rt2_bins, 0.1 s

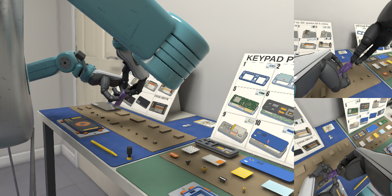R 427 1 147, 5 66 -75, 45 -69 -57, 0, tips 15 39 124, 24 53 125, 5 54 124. L 432 32 98, 7 -70 -71, -100 -1 -9, 7, tips 18 -31 106, 18 -62 108, 6 -45 63. Base. Camera 33 -585 252, 62 77 -19, 78 -62 4

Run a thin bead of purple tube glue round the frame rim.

0 128 128 128 128 128 128 255 127 125 129 128 129 129 128 129 129 128 128 128 128 128 128 255 128 128 128 128 128 128 128 128 128 128 128 128
